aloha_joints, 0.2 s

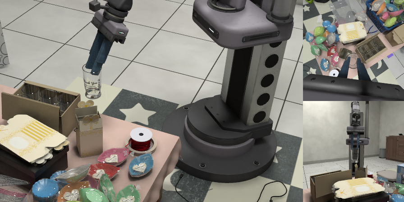R joints -14 30 104 -8 23 12, 576 114 272, 40 4 -92, 14 -99 1, 26. Torso joints 432. Camera 959 1370 1091, -34 -74 -58, -92 39 5
[-0.244, 0.517, 1.819, -0.138, 0.400, 0.213, 0.21, 0.432]

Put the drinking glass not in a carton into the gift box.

[-0.317, 0.582, 1.711, -0.294, 0.466, 0.530, 0.26, 0.432]
